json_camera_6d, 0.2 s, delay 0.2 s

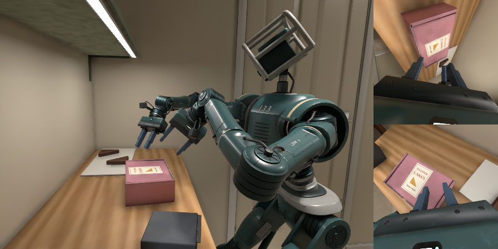R -173 80 946, -36 82 -44, -86 -10 51, 34. L -51 67 803, -59 65 48, -76 -64 -7, 60. Base. Camera 1224, 2 -99 -16
{"right": {"position": [-0.173, 0.080, 0.946], "rotation": [-0.375, -0.559, -0.739, -0.856, -0.098, 0.508], "gripper": 0.034}, "left": {"position": [-0.051, 0.067, 0.803], "rotation": [-0.262, 0.405, -0.876, -0.764, -0.641, -0.068], "gripper": 0.060}, "base": [0.000, 0.000, 0.000]}

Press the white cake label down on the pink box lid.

{"right": {"position": [-0.145, 0.042, 0.977], "rotation": [-0.375, -0.558, -0.740, -0.856, -0.097, 0.507], "gripper": 0.060}, "left": {"position": [-0.051, 0.068, 0.804], "rotation": [-0.261, 0.404, -0.877, -0.764, -0.641, -0.068], "gripper": 0.060}, "base": [0.000, 0.000, 0.000]}
